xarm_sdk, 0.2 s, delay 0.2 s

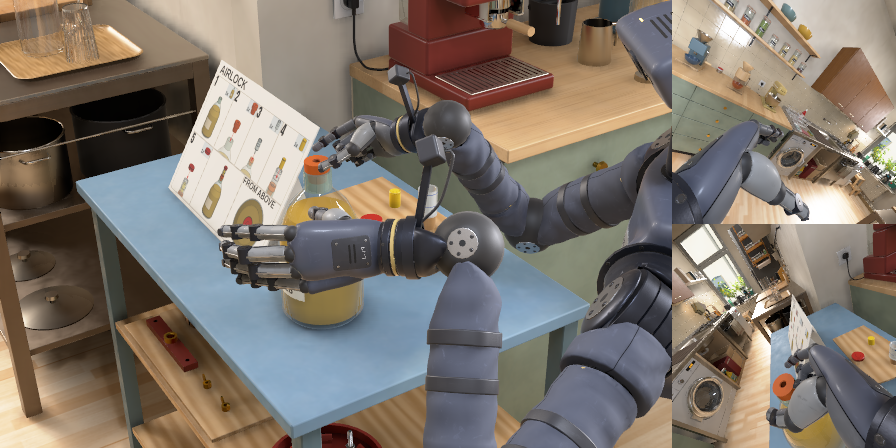R 623 -143 1082, 75 48 -46, 51 -86 -6, 43, tips 15 11 124, 15 94 125, 6 43 70, -10 41 60, -22 40 54. L 457 350 1245, 86 -45 -22, -48 -87 -11, 96, tips 15 12 123, 21 -106 124, 4 -106 125, -13 -107 122, -28 -104 102. Base. Camera -15 1232 1799, 36 -80 -49, -92 -40 -3
right.set_servo_cartesian([623.4, -142.7, 1081.9, -173.1, -62.1, 24.8])
right.set_gripper_position(379)
right.move_thumb(14.6, 10.9, 124.3)
right.move_index(15.2, 94.4, 125.3)
right.move_middle(6.2, 42.8, 69.6)
right.move_ring(-10.1, 40.6, 59.8)
right.move_little(-21.9, 40.3, 54.3)
left.set_servo_cartesian([457.5, 349.8, 1245.0, -154.3, -75.9, -54.0])
left.set_gripper_position(850)
left.move_thumb(15.0, 12.0, 123.1)
left.move_index(21.1, -105.6, 124.2)
left.move_middle(4.0, -106.2, 125.3)
left.move_ring(-12.6, -106.9, 121.5)
left.move_little(-28.2, -104.4, 102.2)
base.move(0.0, 0.0, 0.0)

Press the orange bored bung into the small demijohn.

right.set_servo_cartesian([613.0, -118.3, 1086.5, -174.6, -54.9, 26.1])
right.set_gripper_position(371)
right.move_thumb(14.6, 8.7, 124.1)
right.move_index(15.2, 85.6, 125.4)
right.move_middle(6.2, 43.6, 73.1)
right.move_ring(-10.1, 40.4, 65.2)
right.move_little(-21.6, 39.8, 58.2)
left.set_servo_cartesian([457.5, 350.1, 1245.1, -154.3, -75.9, -54.0])
